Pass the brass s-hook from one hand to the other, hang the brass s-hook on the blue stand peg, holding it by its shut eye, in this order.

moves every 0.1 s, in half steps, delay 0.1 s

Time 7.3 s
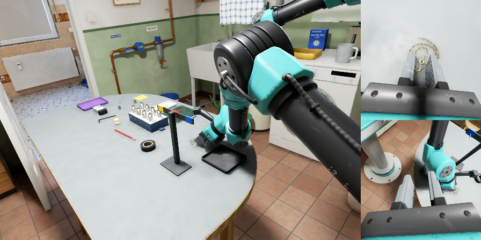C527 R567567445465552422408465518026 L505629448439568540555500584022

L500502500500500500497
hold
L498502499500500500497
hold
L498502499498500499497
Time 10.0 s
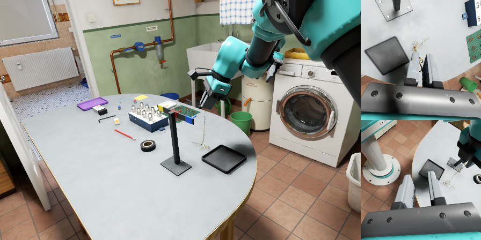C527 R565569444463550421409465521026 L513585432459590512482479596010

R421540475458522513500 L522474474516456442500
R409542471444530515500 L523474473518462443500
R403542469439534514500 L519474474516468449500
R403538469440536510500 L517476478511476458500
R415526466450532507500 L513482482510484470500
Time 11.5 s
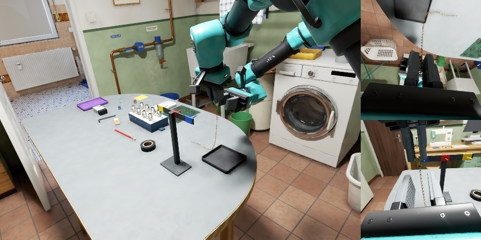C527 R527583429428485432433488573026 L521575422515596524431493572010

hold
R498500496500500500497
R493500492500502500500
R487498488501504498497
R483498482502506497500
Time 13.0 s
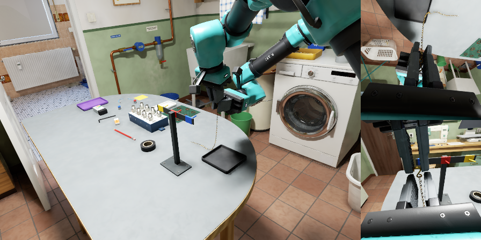C527 R521582423424489436438487577015 L521575422515596524431493572010

hold
R500500500500500500497
hold
R500500500500500500497
hold
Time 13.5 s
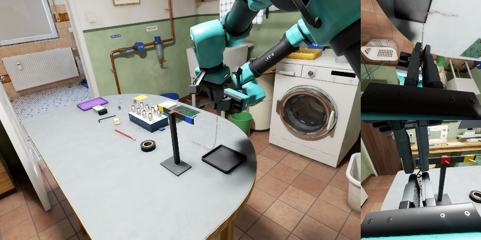C527 R521582423424489436438487577008 L521575422515596524431493572010

hold
hold
L500500500500500500514
hold
hold
hold
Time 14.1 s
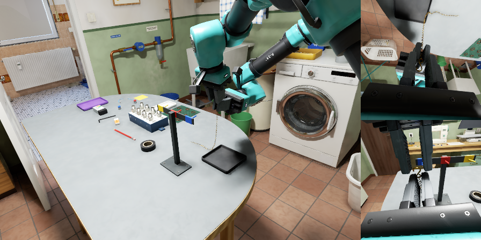C527 R521582423424489436438487577007 L521575422515596524431493572023

L498494499
L496484495
L493466490
L489444484
R497500498501500498500 L480422477
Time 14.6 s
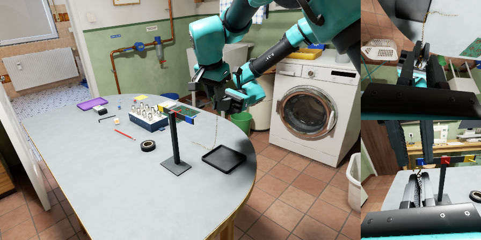C527 R521582423424489436438487577007 L520572421515596524431493572024

R492500494503498492500 L469406469
R482500487508494483500 L457400460
R474500481511492473500 L453400457
R468502473519494462500 L453410457
R463506469528496453500 L458426463
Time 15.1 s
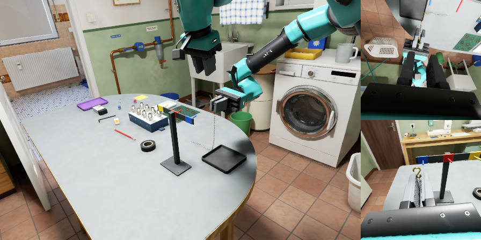C527 R517582421425501433434491574007 L511547412515596524431493572024

R462510471532500454500 L466446472
R464514475531504463500 L479466481
R471516478525506474500 L490484490
R479514484515504486500 L495494496
R489508492508502493500
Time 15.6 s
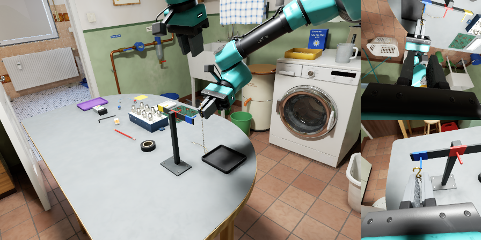C527 R508585414433543440432497573007 L504534405515596524431493572024

hold
hold
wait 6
R500502500
R500506500
R500510500
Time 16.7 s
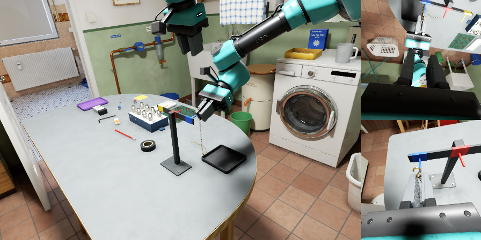C527 R506586413433547442433497574007 L503534405515596524431493572024

R499514502
R499518502
R497520500
R494516495
R487510490
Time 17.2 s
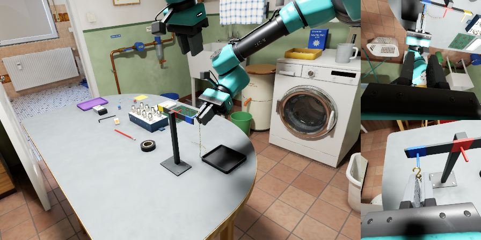C527 R506590413433547442433497574007 L503534405515596524431493572024

R482504487
R482504487
R487504488
R488504489
R493504492
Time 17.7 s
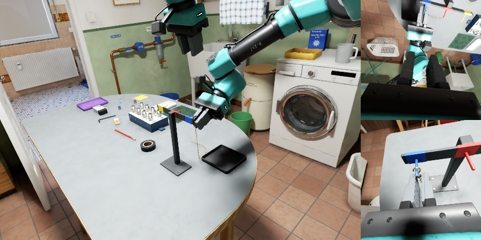C527 R502592410433547442433497574007 L503534405515596524431493572024

R495504496
R498502499
hold
hold
R500500500500500500517
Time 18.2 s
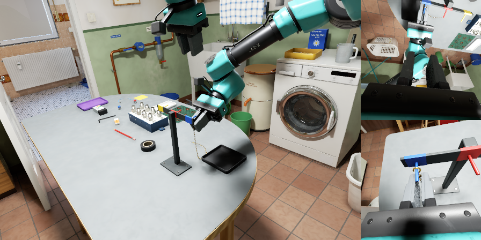C527 R501592409433547442433497574007 L503534405515596524431493572024

hold
hold
hold
hold
hold
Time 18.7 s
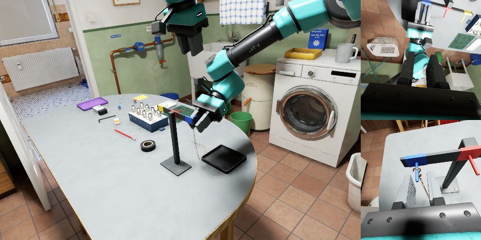C527 R501592409433547442433497574024 L503534405515596524431493572024

R503498502
R508496506
R513490512
R521484519
R531478526
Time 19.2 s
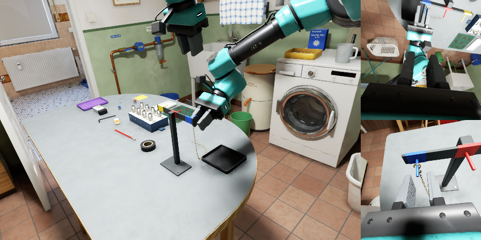C527 R503591411433547442433497574024 L503534405515596524431493572024

R539474535
R541472536
R533476530
R526482522
R516490515
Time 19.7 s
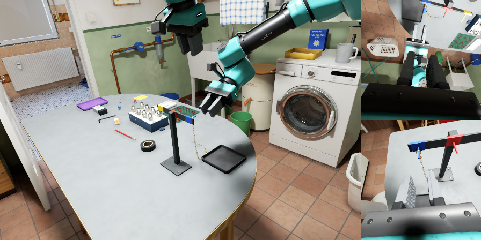C527 R513584419433547442433496574024 L503534405515596524431493572024

R508494506
R503496502
hold
hold
hold
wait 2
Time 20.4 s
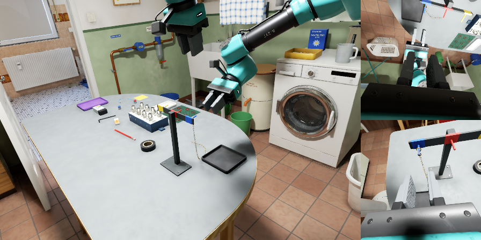C527 R515583420433547442433497574024 L503534405515596524431493572024

hold
hold
hold
hold
hold
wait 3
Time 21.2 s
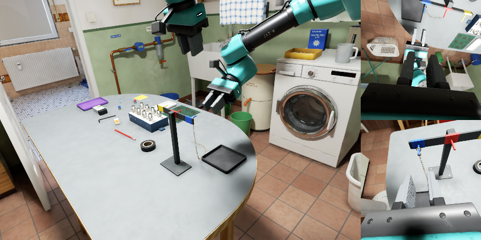C527 R515583420433547442433497574024 L503534405515596524431493572024

hold
